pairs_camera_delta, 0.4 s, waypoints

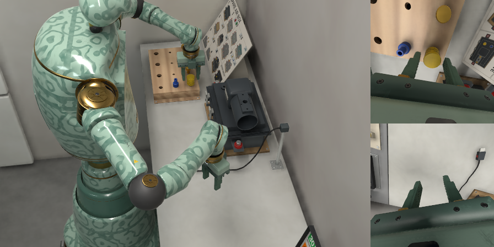R 84 182 1518, 2 70 71, -61 -56 57, 46. L 23 -198 2018, 0 70 72, 99 -9 8, 49. Base. Camera 1397, -1 -70 -72

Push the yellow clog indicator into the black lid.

R: position x=+0 y=+0 z=+0 | L: position x=+0 y=+8 z=+8 rotation rx=+0.4 ry=-0.3 rz=-0.3 | base forward=+0 left=+0 turn_left=+0.0
